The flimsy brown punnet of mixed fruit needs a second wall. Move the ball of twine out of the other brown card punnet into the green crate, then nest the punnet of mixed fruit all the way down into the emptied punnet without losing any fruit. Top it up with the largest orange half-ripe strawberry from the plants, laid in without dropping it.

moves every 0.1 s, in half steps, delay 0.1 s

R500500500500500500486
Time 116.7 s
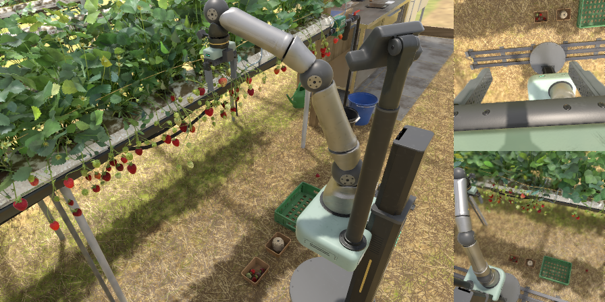C537 R489617495500600500565500576110e562606470

R504508503
R507518507
R513538515
R520562522
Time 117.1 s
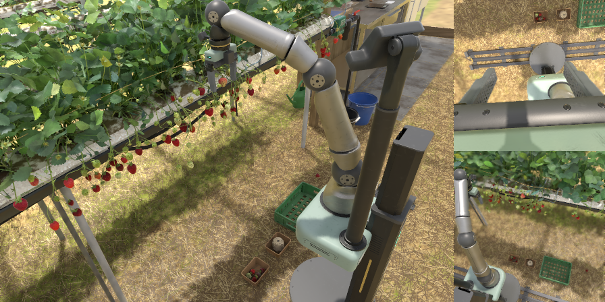C537 R490620496500600500565500576096e564605470

R529580528500498500500
R532590531
R534594533
R534594533
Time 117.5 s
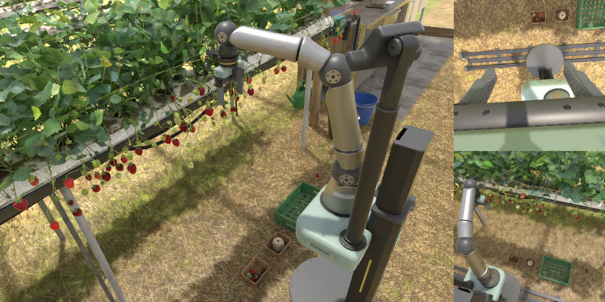C537 R496639503500600500565500576096e575601467

R534594535500498500500
R532594535
R532596535
R532596533
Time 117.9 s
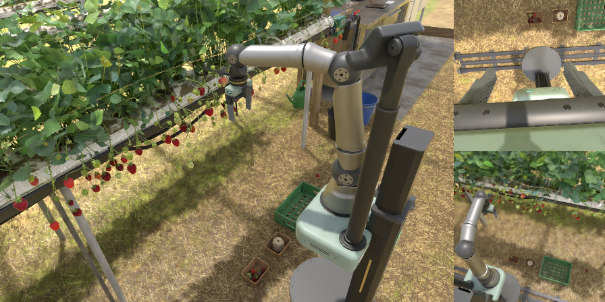C537 R503660510500600500564500577096e582600466

R534594533500498500500
R534594533
R532594535
R532594535
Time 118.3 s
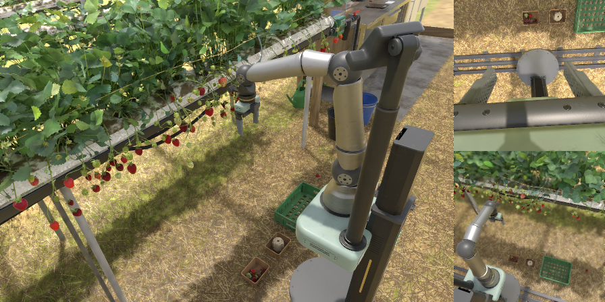C537 R511682518500600499563501577096e583600467

R534594535502498500500
R532594533
R532596533
R532596535
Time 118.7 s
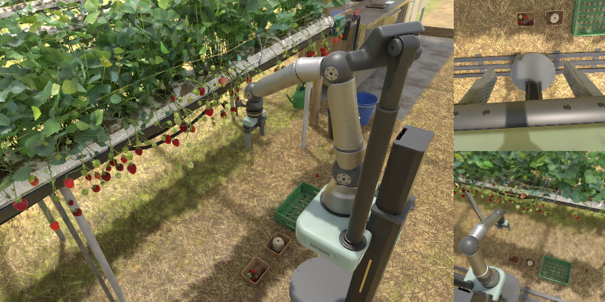C537 R518703525500600500563500578096e578601472

R534594535500498500500
R534594533
R532594533
R532594533
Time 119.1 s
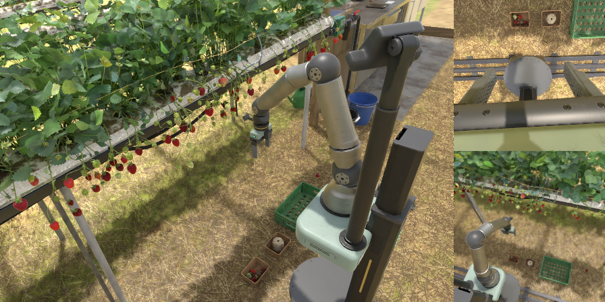C537 R525724533500600500562500579096e570605480

R534594535500498500500
R534596535
R532596535
R532594533
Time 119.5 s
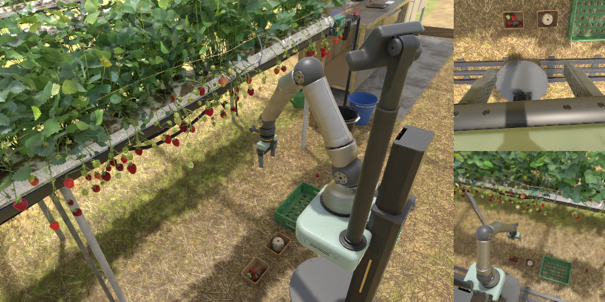C537 R533746541500600499561500579096e562612494

R534594533502498500500
R532594533
R532594535
R532594535
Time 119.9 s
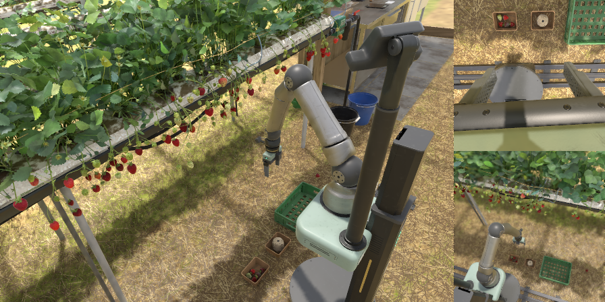C537 R540767548500600500560500580096e557625511

R532594533500498500500
R534596533
R534596535
R532594535
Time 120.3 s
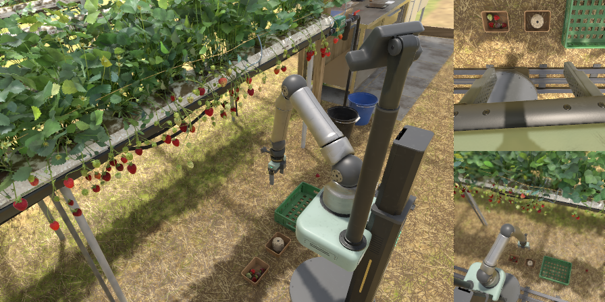C537 R547789556500600499560500580096e557641528

R530590531
R529582528502498500500
R522564523
R515542515
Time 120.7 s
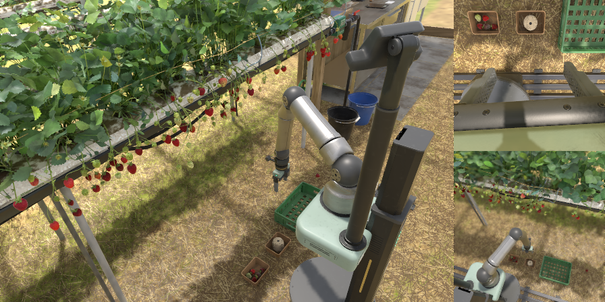C537 R554808563500600500559500581096e561660540

R508520510500500500500
R503506505
hold
hold
hold
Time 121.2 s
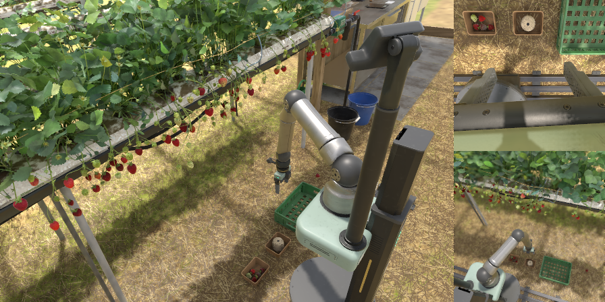C537 R555812565500600500559500581096e562665543

R500502498
R500508500e496506499
R500514500e496514499
R498520500e500520498
R500524500e500526498
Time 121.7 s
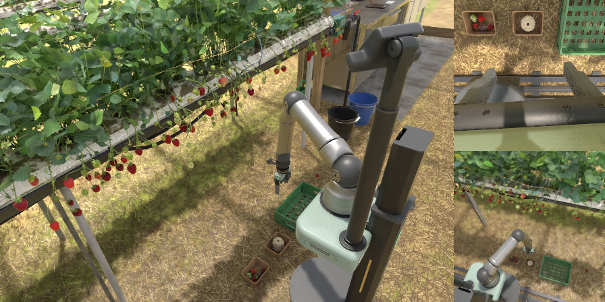C537 R555814565500600500559500581096e562667543

R500530500e500530500
R500536500e500536502
R500544500e500542502
R500550500e500548502
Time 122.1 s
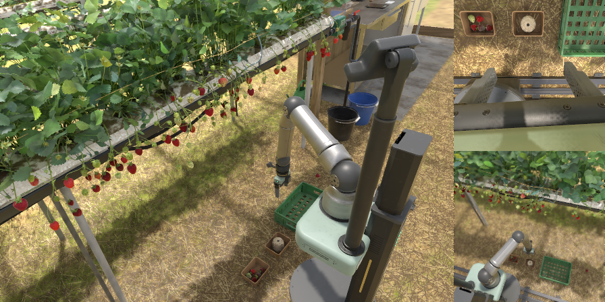C537 R555820564500600500559500581096e562674543

R500548500e500548502
R500540500e500540500
R500536500e500536498
R500540500e500540500
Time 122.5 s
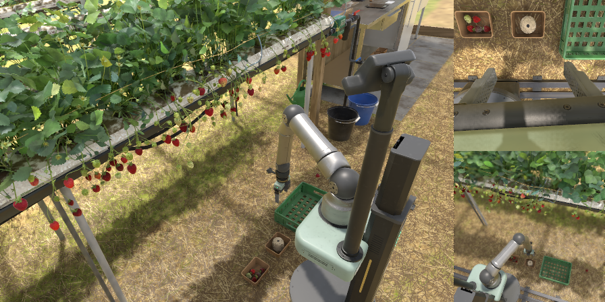C537 R555831564500600500559500581096e562684544

R500538500e500538500
R500538500e500538500
R500540500e500540500
R500538500e500538500
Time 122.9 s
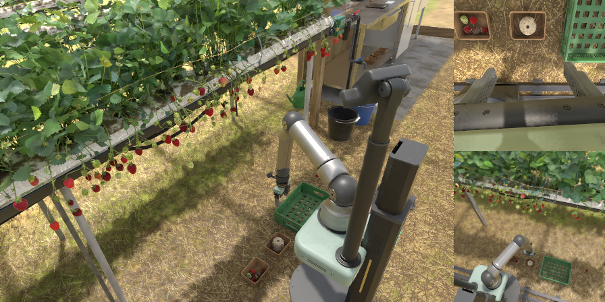C537 R555839564500600500559500581096e562693544

R500536500e500536500
R500536500e500536500
R500538500e500538500
R500538500e500538500
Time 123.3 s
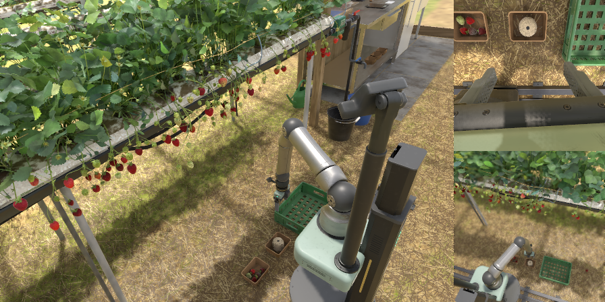C537 R555848564500600500559500581096e562701544

R500538500e500538500
R500536500e500538500
R500538502e500538500
R500538500e500538500
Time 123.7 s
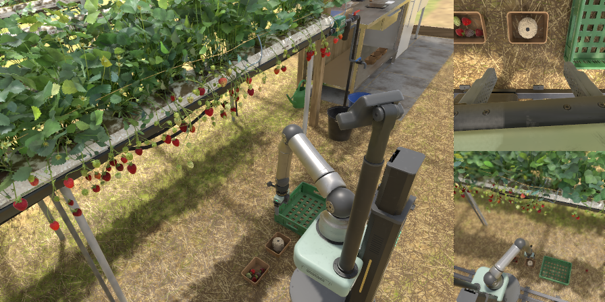C537 R555856564500600500559500581096e562710544

R500538500e500538500
R500534500e500534498
R500538500e500538500
R500538500e500538500
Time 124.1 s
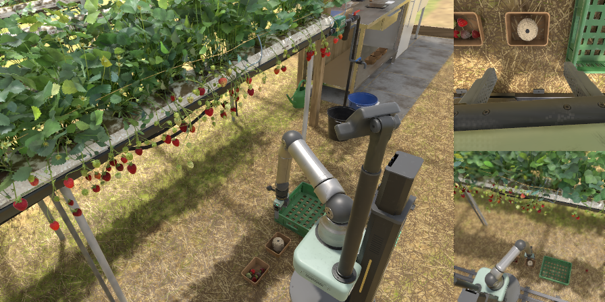C537 R555865564500600500559500581096e562718544

R500540500e500540500
R500540500e500540500
R500538500e500538500
R500536500e500536500
